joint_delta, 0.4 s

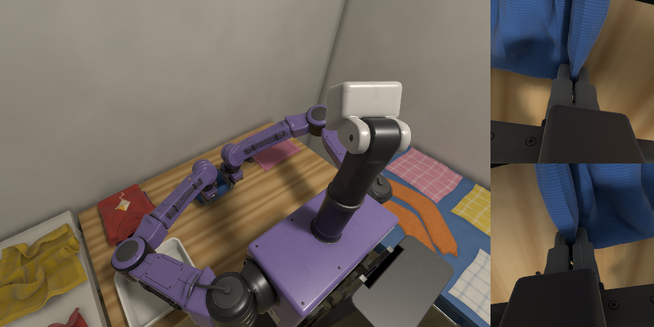R joints 105 21 64 95 -63 -77 -1, 512 -41 34, 13 1 -99, 99 8 13, 8. L joints 76 34 97 103 -74 -108 17, 501 89 33, 13 1 -99, -99 -8 -13, 7. Torso joints 644. Base. Camera -39 302 865, 54 -42 -73, -60 -80 1

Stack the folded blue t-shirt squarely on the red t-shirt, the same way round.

R520485529435600426463498 L543478522444593444490498 T501 B500500500
